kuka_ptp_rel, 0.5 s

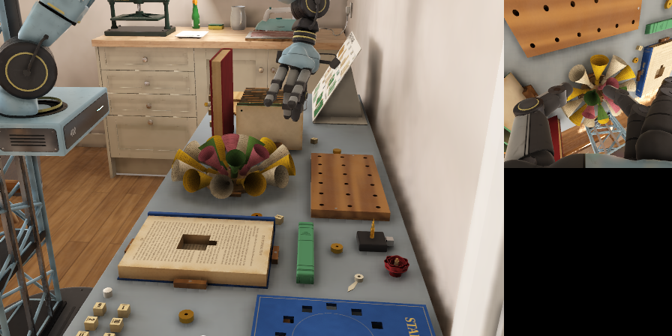R joints -25 36 -15 94 -9 64 125, 706 91 995, -15 -32 -94, -28 -89 35, 55, tips 0 -40 176, 30 125 157, 0 38 178, -30 120 161. Torso joints 487. Base. Camera 663 -1222 1379, -4 92 -38, 100 5 0

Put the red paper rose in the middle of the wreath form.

PTP_REL {A1 2.30, A2 -0.41, A3 1.29, A4 0.45, A5 -0.36, A6 -1.23, A7 -6.15}
GRIP(55.1)
